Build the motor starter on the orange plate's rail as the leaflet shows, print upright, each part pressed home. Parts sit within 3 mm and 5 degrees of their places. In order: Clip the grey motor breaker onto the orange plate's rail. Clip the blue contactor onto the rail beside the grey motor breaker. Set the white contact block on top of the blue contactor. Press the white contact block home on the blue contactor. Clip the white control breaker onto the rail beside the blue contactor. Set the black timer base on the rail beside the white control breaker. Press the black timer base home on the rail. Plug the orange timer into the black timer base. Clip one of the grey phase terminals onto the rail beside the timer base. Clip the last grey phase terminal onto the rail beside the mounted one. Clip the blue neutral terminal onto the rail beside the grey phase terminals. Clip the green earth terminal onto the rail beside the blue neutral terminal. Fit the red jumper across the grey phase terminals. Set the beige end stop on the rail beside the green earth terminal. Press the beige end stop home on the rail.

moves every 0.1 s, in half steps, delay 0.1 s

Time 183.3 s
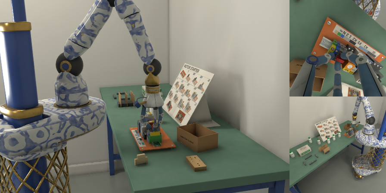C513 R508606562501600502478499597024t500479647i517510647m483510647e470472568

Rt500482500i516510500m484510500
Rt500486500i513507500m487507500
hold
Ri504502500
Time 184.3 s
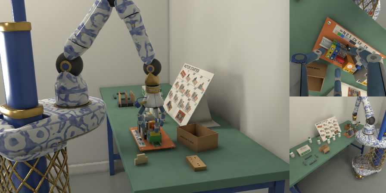C513 R508606562501600502478499597074t500455646i539522647m461522646e470472568

R497456488
R493456466500498500500
R488472437500494500500
R481498412498492501500
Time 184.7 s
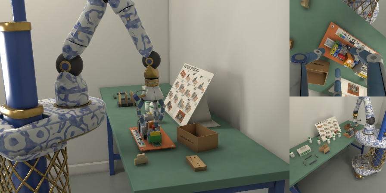C513 R507598557501600502477499597074t500455646i539522647m461522646e463468567

R479518397498490501500
R479528393498490501500
R479530393498490501500
R477532394498490501500
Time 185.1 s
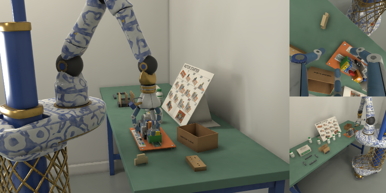C513 R502601535500600501470499595074t500455646i539522647m461522646e463469556

R480530399497492499500
R481526412497494499500
R484520428497494499500
R490514445500494500500
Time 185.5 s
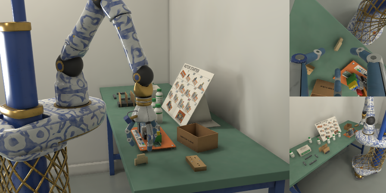C513 R498607517500600501465500594074t500455646i539522647m461522646e465475542

R493508466
R495504485
R498500496497500499500
hold
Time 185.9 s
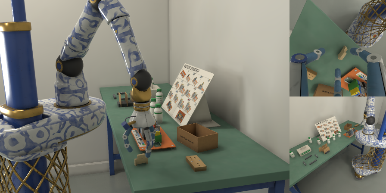C513 R496609509500600501462499593074t500455646i539522647m461522646e464477536

hold
hold
R500516500
R501532497498500501500
R501542497
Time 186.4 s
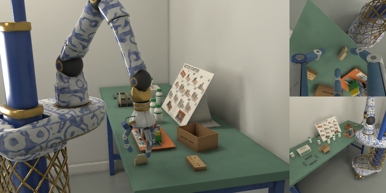C513 R496610509500600500462500593074t500455646i539522647m461522646e465478536

R500544500
R498534501
R500522500
R501510502
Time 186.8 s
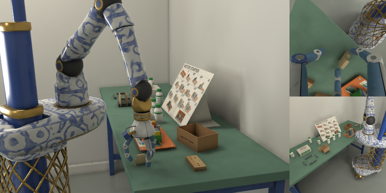C513 R496618508500600499462501593074t500455646i539522647m461522646e469483532

hold
hold
hold
hold
Rt500521500i492496500m508496500
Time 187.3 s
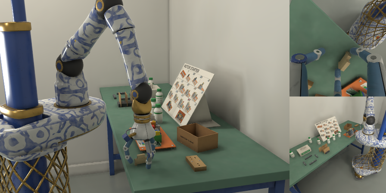C513 R496620508500600499462501592074t500455646i539522647m461522646e470484532

Rt500522500
Rm507496500
hold
hold
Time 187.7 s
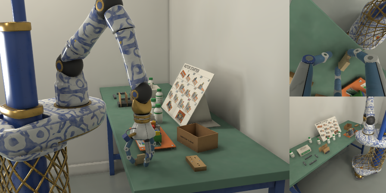C513 R496620508500600499462501592050t500476646i532519647m468519647e470484532

Ri498498500m503499500
Ri497498499m504499500
Ri496497499m505498500
Ri495498499m505499499
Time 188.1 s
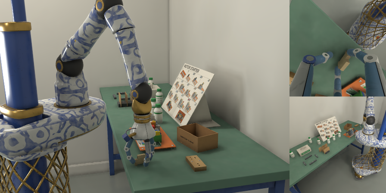C513 R496620508500600499462501592048t500477646i532518647m468518647e470484532

Ri494499499m505499499
Ri493501499
hold
R500496500
